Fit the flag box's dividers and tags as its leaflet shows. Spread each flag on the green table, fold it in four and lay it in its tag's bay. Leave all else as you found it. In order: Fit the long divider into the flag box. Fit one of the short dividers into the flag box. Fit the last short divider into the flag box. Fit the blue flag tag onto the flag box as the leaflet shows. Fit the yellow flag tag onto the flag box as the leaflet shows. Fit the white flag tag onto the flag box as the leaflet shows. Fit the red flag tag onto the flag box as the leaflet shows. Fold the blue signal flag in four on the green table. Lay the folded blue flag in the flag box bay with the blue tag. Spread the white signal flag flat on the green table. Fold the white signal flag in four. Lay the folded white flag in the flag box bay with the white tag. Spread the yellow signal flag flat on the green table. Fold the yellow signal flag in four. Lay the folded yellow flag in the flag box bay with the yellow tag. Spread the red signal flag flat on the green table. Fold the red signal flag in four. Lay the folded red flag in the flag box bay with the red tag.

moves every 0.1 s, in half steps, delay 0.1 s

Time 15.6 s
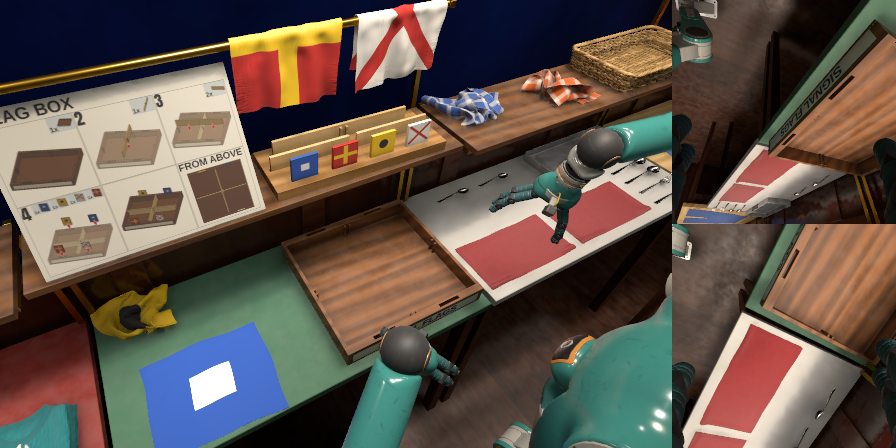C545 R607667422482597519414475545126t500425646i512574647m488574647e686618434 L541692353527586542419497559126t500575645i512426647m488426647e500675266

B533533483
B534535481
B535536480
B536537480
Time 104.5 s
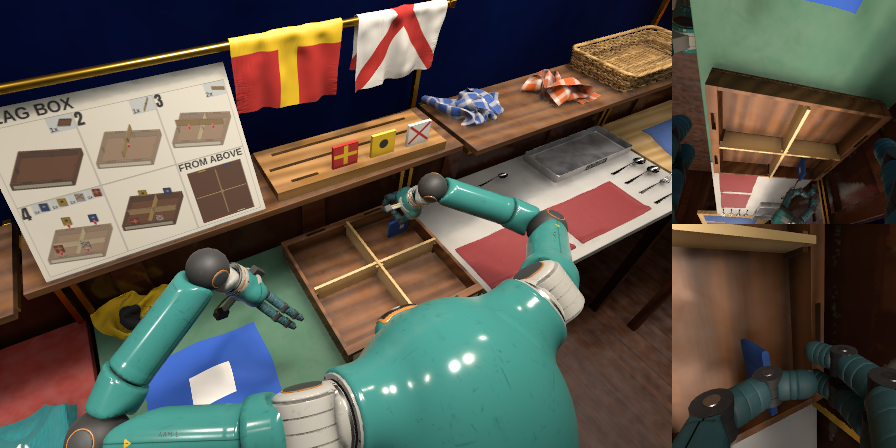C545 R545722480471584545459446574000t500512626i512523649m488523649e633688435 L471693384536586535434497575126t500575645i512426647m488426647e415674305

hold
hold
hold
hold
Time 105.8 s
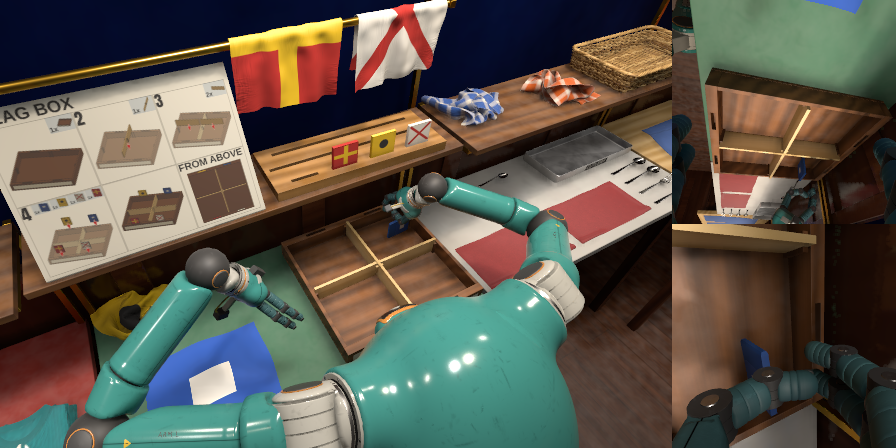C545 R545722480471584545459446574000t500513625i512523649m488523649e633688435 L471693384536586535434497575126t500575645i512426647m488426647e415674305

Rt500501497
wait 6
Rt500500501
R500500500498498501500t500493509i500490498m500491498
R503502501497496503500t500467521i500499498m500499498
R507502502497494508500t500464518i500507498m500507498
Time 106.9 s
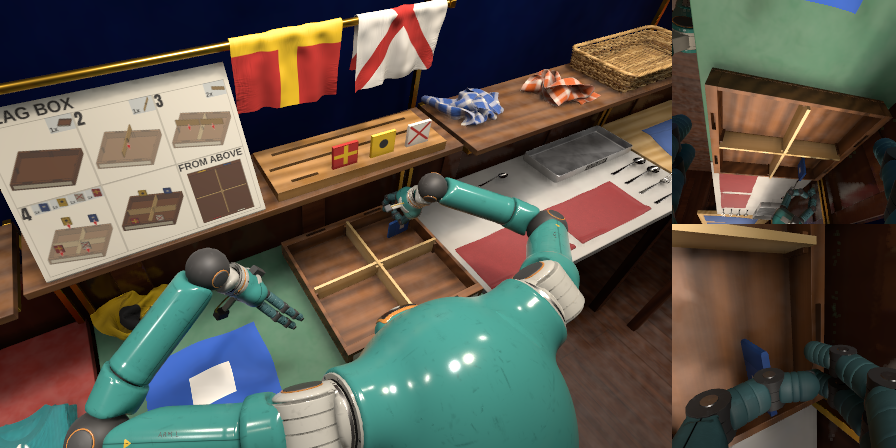C545 R545722480470585544459447574000t500509630i512519648m488519648e634688435 L471693384536586535434497575126t500575645i512426647m488426647e415674305

R511504502495492510500t500470510
R512506504494490513500t500484503
R514506503493488516500
R514506503492486518500t500497500
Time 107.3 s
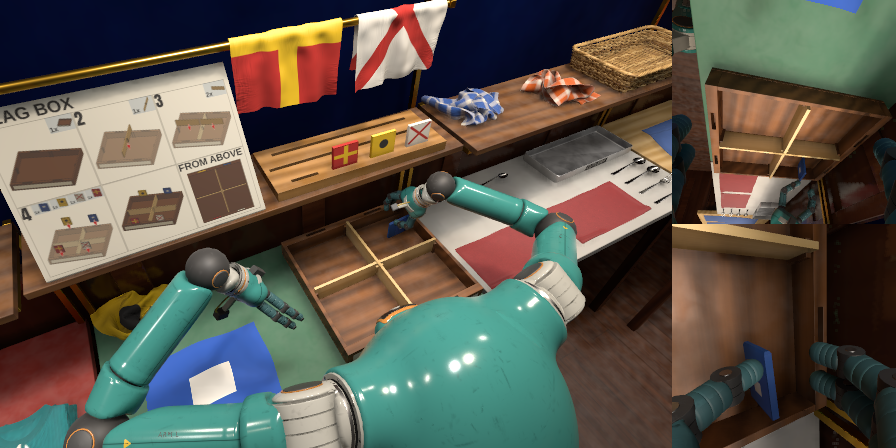C545 R547723481461583539458446573037t500473646i512527647m488527647e640687432 L471693384536586535434497575126t500575645i512426647m488426647e415674305

R514506503492486518500
R515506505494486517500
R515508505494486517500
R515508505494488517500
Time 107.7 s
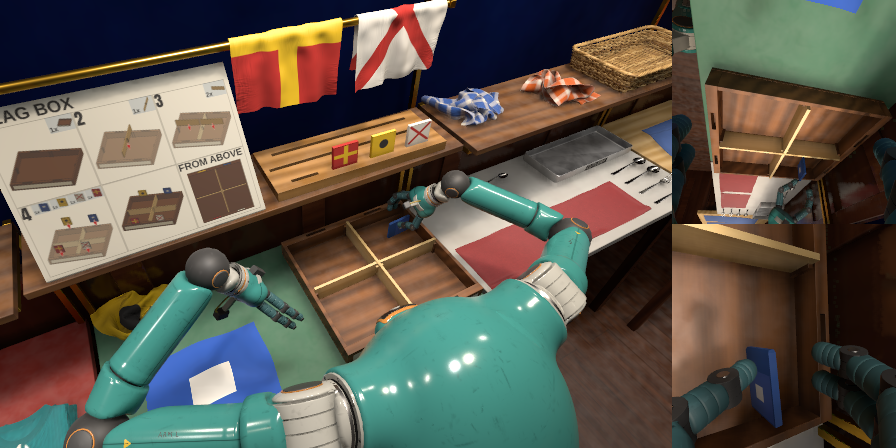C545 R550724481446579529458445572040t500471646i512528647m488528647e647688427 L471693384536586535434497575126t500575645i512426647m488426647e415674305

R516506509491488516500
R520504512486488514500
R520502514483490511500
R519502516482490509500
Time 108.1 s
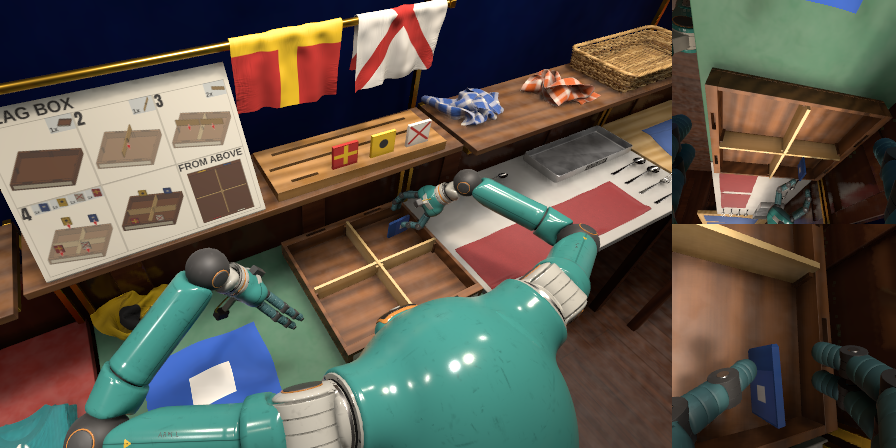C545 R554725483436574517458446573040t500471646i512528647m488528647e649689425 L471693384536586535434497575126t500575645i512426647m488426647e415674305

R520502518483490511500
R520504518483490511500
R522504517482490509500
R519504516482490509500
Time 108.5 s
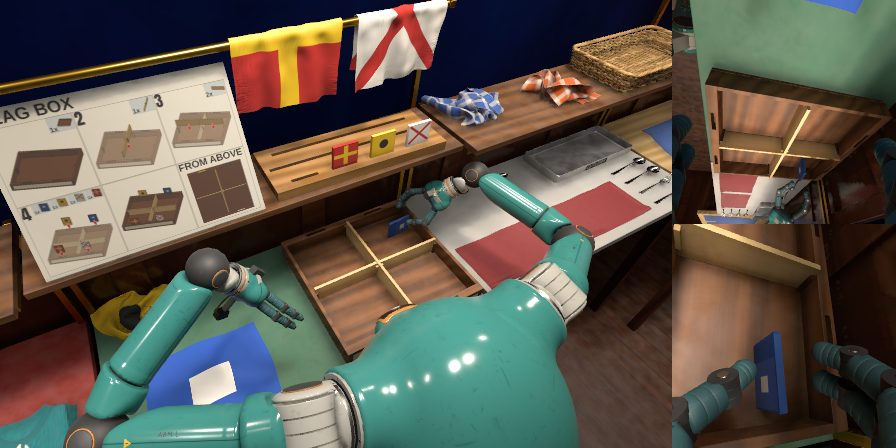C545 R558726486429571503456453576040t500471646i512528647m488528647e645691427 L471693384536586535434497575126t500575645i512426647m488426647e415674305

R519502516482490509500
R519502516481490507500
R517502517482494503500
R513504516481498495500
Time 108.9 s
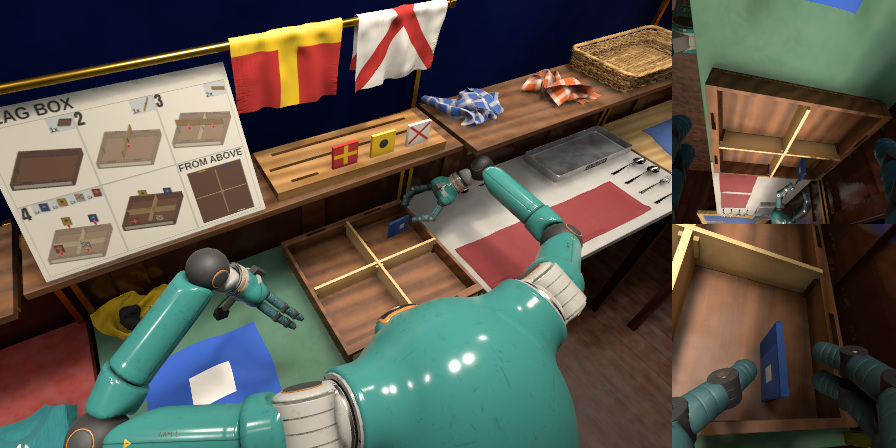C545 R562726489425565488453461579040t500471646i512528647m488528647e639692430 L471693384536586535434497575126t500575645i512426647m488426647e415674305

R511504517481500490500
R509502518480500488500
R509502518482500486500
R511504517482500486500
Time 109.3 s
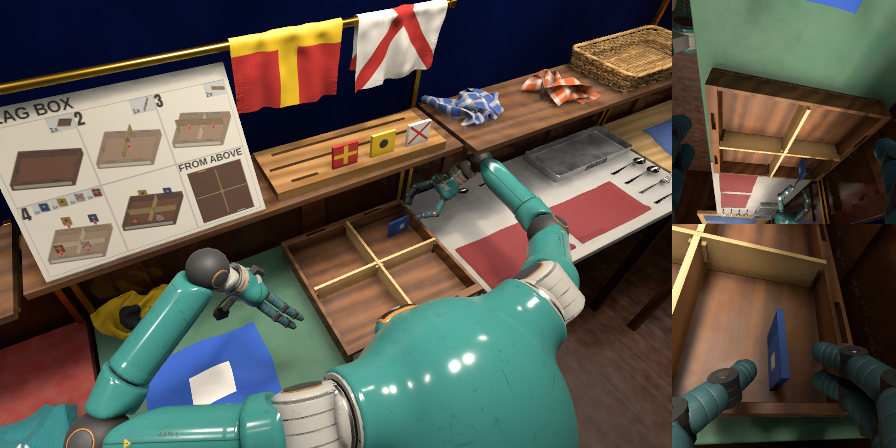C545 R565727493430568478450476583040t500471646i512528647m488528647e631688437 L471693384536586535434497575126t500575645i512426647m488426647e415674305

R511504517480500486500
R509504518480500488500
R502508510486498491500
R492516501491498493500
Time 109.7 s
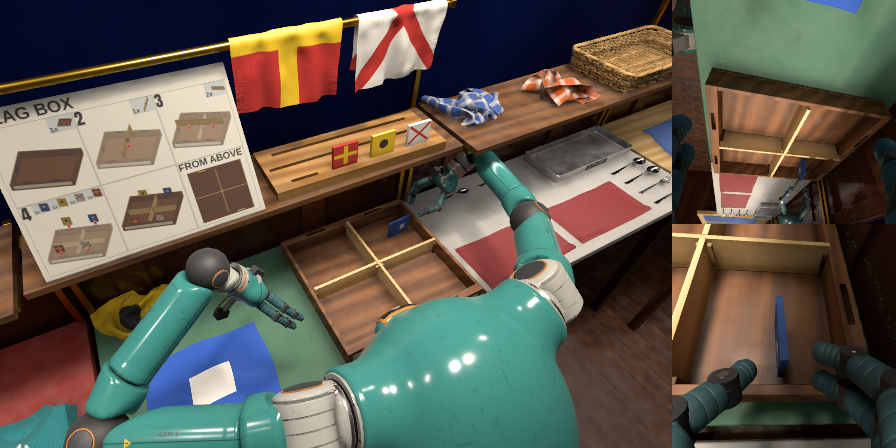C545 R567728496436570468449493585040t500471646i512528647m488528647e619683442 L471693384536586535434497575126t500575645i512426647m488426647e415674305

R485520495496500495500
R484520491
R489514494
R495506498
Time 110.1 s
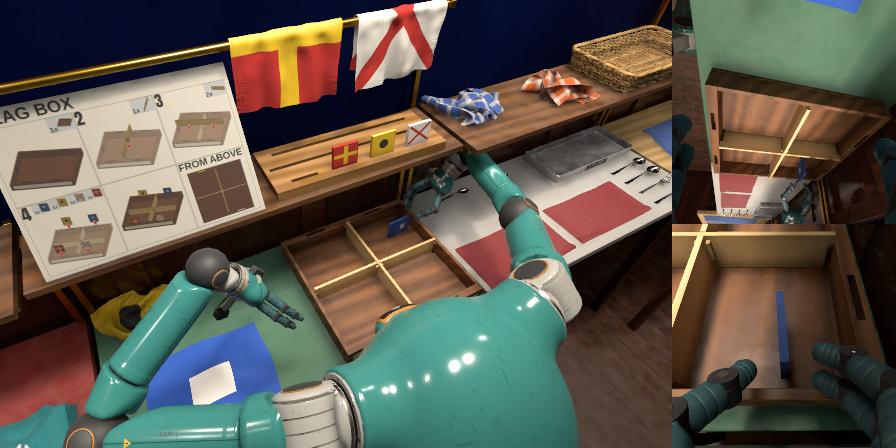C545 R564732495439571465448497585040t500471646i512528647m488528647e617685442 L471693384536586535434497575126t500575645i512426647m488426647e415674305

hold
hold
R497504499498498501500t500504500i500496500m500496500
R492508497497498499500t500506500i500495500m500495500
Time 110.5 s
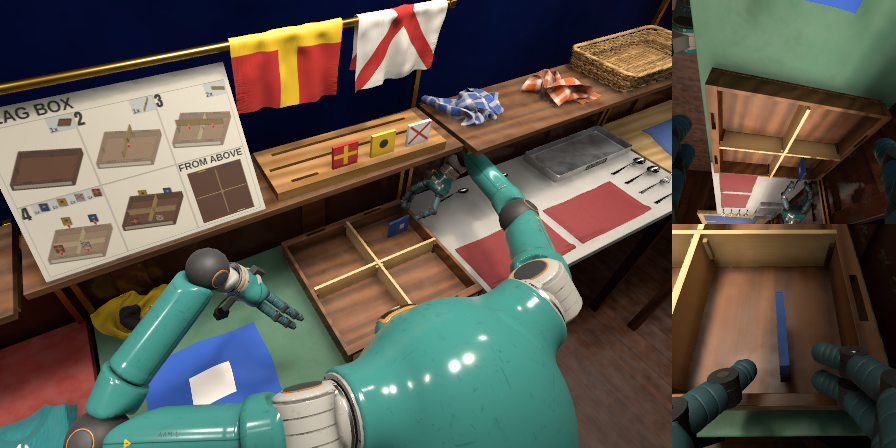C545 R563732494439570465448497585038t500472646i512527647m488527647e616685443 L471692384536586535434497575126t500575645i512426647m488426647e415674305

R489510494497496497500i500495500m500495500
R486512492497496497500t500506498i500496499m500495499
R484516493t500501500i500498500m500498500
R486518491t500499500
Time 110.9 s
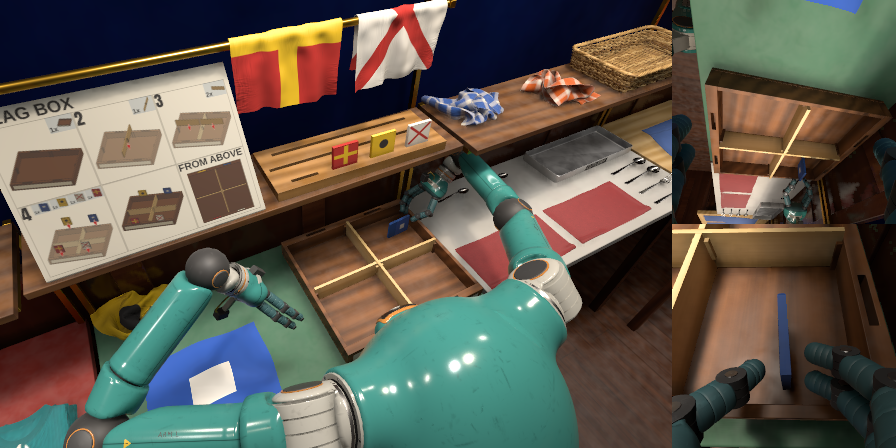C545 R561735493441571462446500584026t500479645i512522646m488522646e613686443 L471693384536586535434497575126t500575645i512426647m488426647e415674305

R486518491
R486518491
R488514492
R492510495
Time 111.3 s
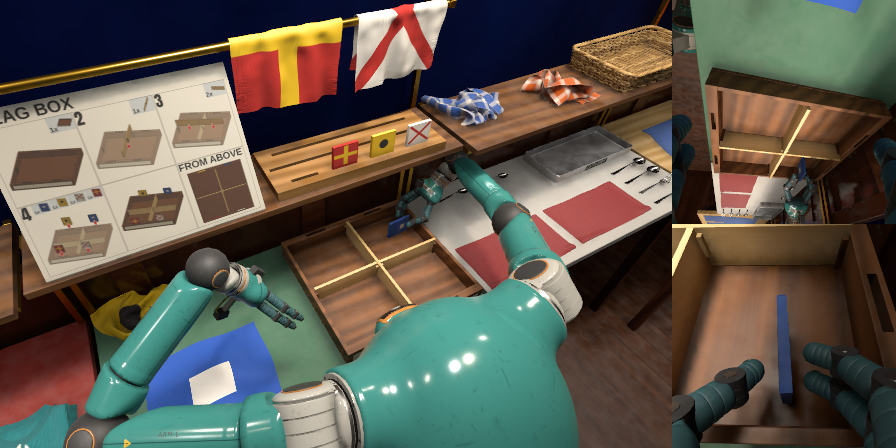C545 R558739491441571462446500584028t500477645i512522647m488522647e614689442 L471693384536586535434497575126t500575645i512426647m488426647e415674305

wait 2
R500500500
hold
Rt500504500i500496500m500496500
Rt500505500i500495500m500495500
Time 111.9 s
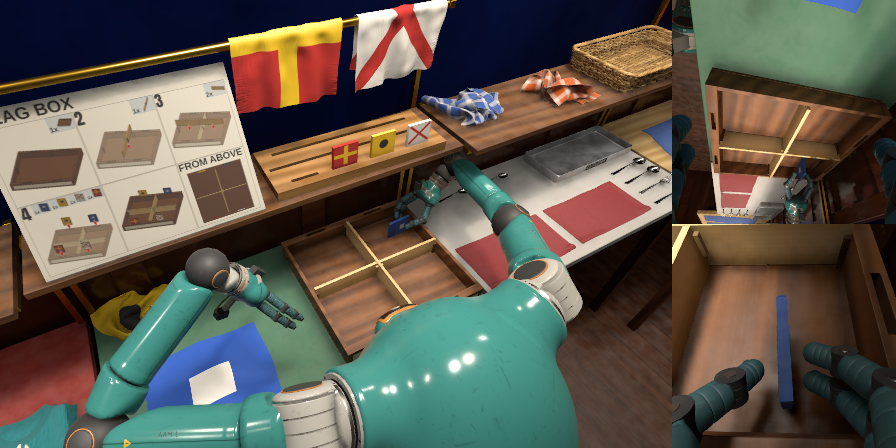C545 R557739491441571462446500584027t500478645i512521647m488521647e613689442 L471693384536586535434497575126t500575645i512426647m488426647e415674305

Rt500505500i500495500m500495500
Rt500505500i500495500m500495500
Rt500505500i500495500m500495500
Rt500505500i500495500m500495500
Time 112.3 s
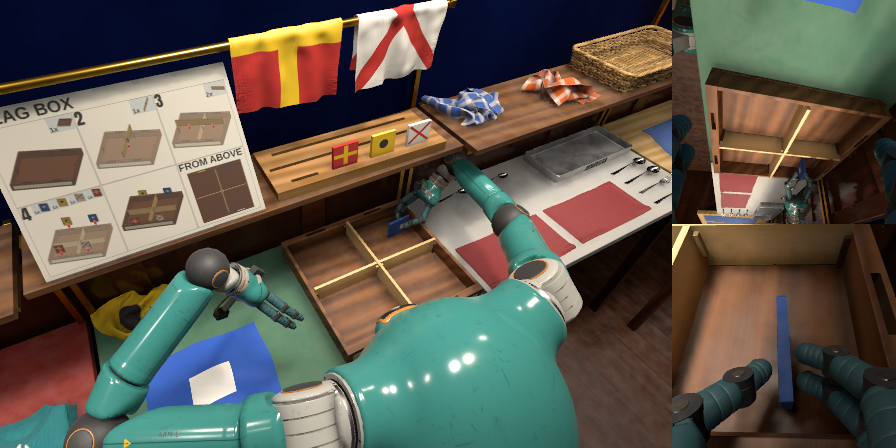C545 R557739491441571462446500584014t500484645i512515647m488515647e613689442 L471693384536586535434497575126t500575645i512426647m488426647e415674305

Rt500505500i500495500m500495500
Rt500505500i500495500m500495500
Rt500505500i500495500m500494500
Rt500501499i500499499m500498499
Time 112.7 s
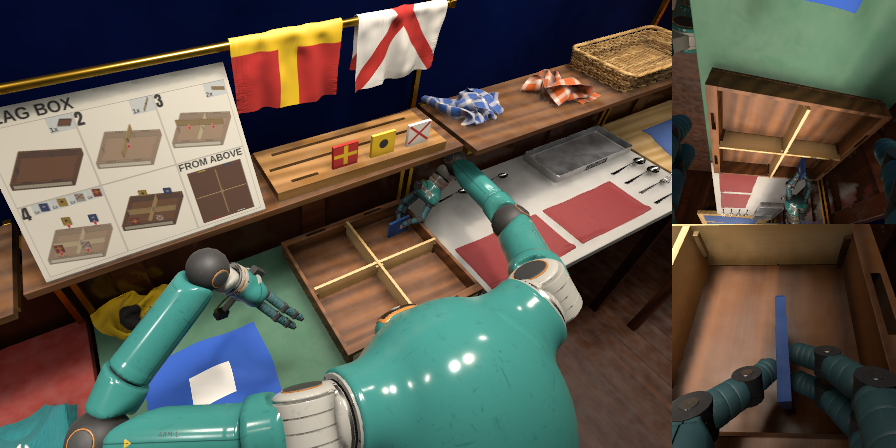C545 R557739491441571462446500584005t500488646i512511647m488511647e613689442 L471693384536586535434497575126t500575645i512426647m488426647e415674305

Rt500511495i500491496m500491496
Rt500521489i500484492m500484492
Rt500527484i500479489m500479489
Ri500479489
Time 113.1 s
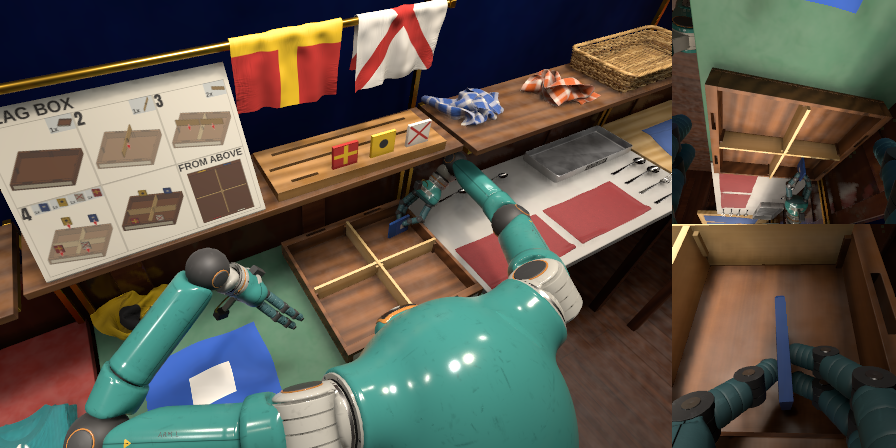C545 R557739491441571462446500584002t500490645i512510646m488509647e613689442 L471693384536586535434497575126t500575645i512426647m488426647e415674305

Ri500478489m500478489
hold
hold
R496482495
R490466491
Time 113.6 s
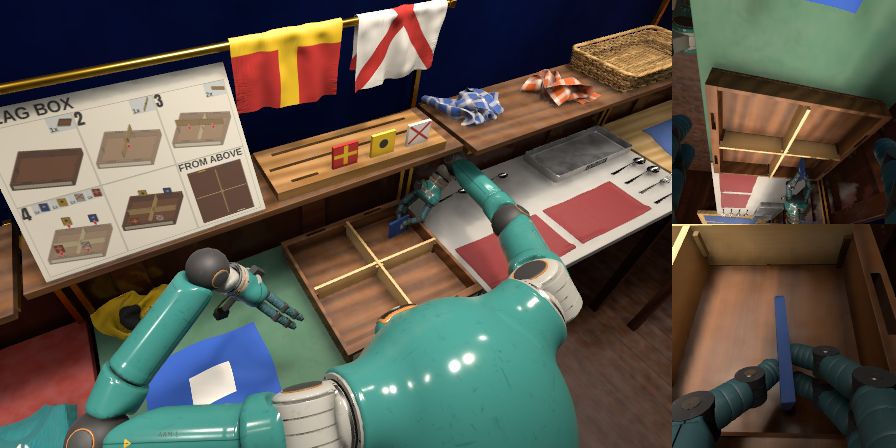C545 R557739490441571462446500584002t500491645i512510646m488509646e614689442 L471693384536586535434497575126t500575645i512426647m488426647e415674305

R489458487504500500500e533490496
R488460485509502501500
R489470483515504501500
R491484482522504500500
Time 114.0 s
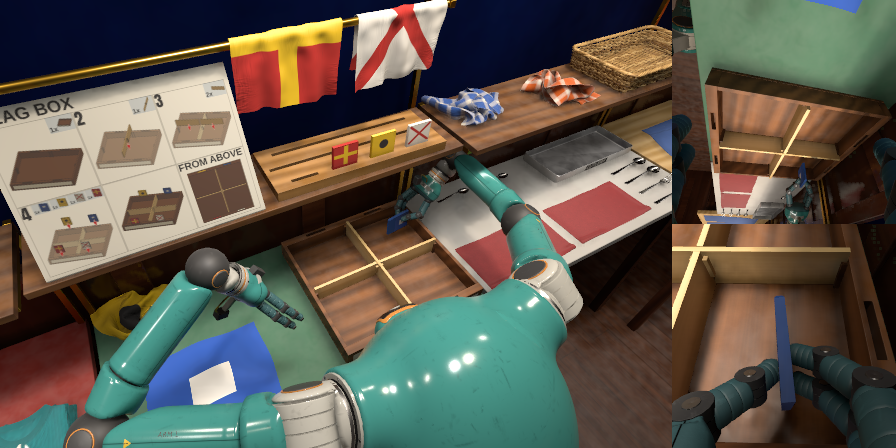C545 R554730488440572466447495584002t500491645i512510646m488509646e623688439 L471692384536586535434497575126t500575645i512426647m488426647e415674305

R492490484526506501500
R492490484527506503500
R492492484527506503500
R492492484526504501500
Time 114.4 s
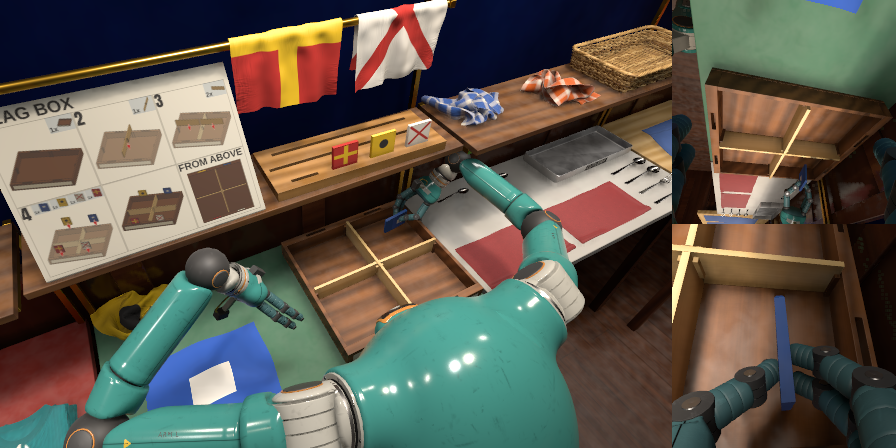C545 R553728485439577483450479584002t500491645i512510646m488509646e634689434 L471693384536586535434497575126t500575645i512426647m488426647e415674305

R492492484526504501500
R491492482526506501500
R491492482526506501500
R492494484525506497500
